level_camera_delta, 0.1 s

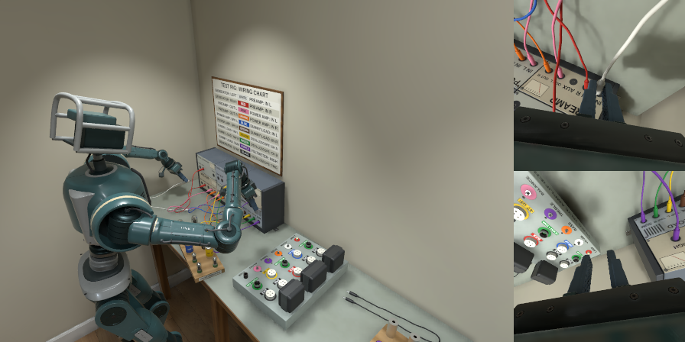R -30 718 1119, 33 93 16, -46 1 89, 25. L -450 870 1657, 55 83 9, -56 29 77, 11. Base. Camera 1779, -1 44 90, 100 2 0

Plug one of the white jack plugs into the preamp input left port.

R500500500 L518502508493494494489 B500500500
